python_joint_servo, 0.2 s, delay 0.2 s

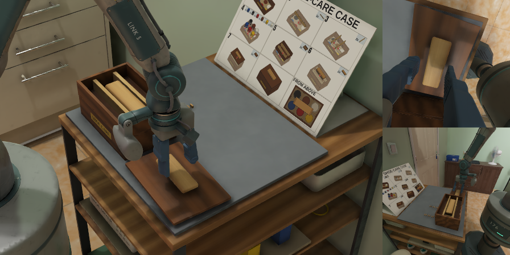R joints 72 24 132 1 24 -108, 156 -373 74, 0 0 -100, -59 81 0, 54. Torso joints 167. Base. Camera -856 -491 1035, 77 5 -64, 7 -100 0
arm.servo_j([1.248, 0.417, 2.296, 0.011, 0.427, -1.890])
arm.gripper.move(0.054)
torso.move(0.167)
base.move(0.000, 0.000, 0.000)

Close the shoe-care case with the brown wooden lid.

arm.servo_j([1.247, 0.481, 2.297, 0.013, 0.361, -1.890])
